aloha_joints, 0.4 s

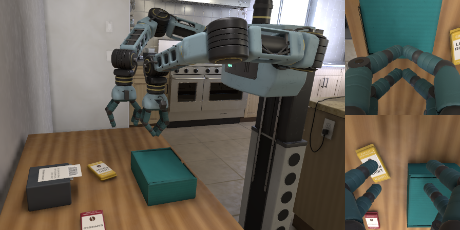R joints 109 21 -127 87 -69 63 55, 511 -106 168, 0 0 -100, -100 1 0, 61, tips 19 -39 131, 19 38 131, -19 39 131, -19 -39 130. L joints 96 12 -109 94 94 -72 -100, 425 -15 157, 0 0 -100, 100 -1 0, 0, tips 18 6 130, 19 -7 130, -19 -7 130, -19 6 130. Torso joints 764. Base. Camera 699 825 484, -36 -89 -29, -93 36 5
[1.671, 0.210, -1.899, 1.640, 1.646, -1.255, -1.753, 0.00, 0.018, 0.006, 0.130, 0.019, -0.007, 0.130, -0.019, -0.007, 0.130, -0.019, 0.006, 0.130, 1.896, 0.367, -2.214, 1.512, -1.200, 1.095, 0.963, 0.55, 0.019, -0.039, 0.131, 0.019, 0.038, 0.131, -0.019, 0.039, 0.131, -0.019, -0.039, 0.130, 0.764, 0.000, 0.000, 0.000]

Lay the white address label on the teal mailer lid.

[1.716, 0.232, -2.029, 1.732, 1.256, -1.124, -1.525, 0.37, 0.019, 0.031, 0.131, 0.019, -0.031, 0.131, -0.019, -0.030, 0.131, -0.019, 0.030, 0.131, 1.896, 0.367, -2.214, 1.511, -1.200, 1.095, 0.963, 0.55, 0.019, -0.039, 0.131, 0.019, 0.039, 0.131, -0.019, 0.039, 0.131, -0.019, -0.039, 0.130, 0.764, 0.000, 0.000, 0.000]
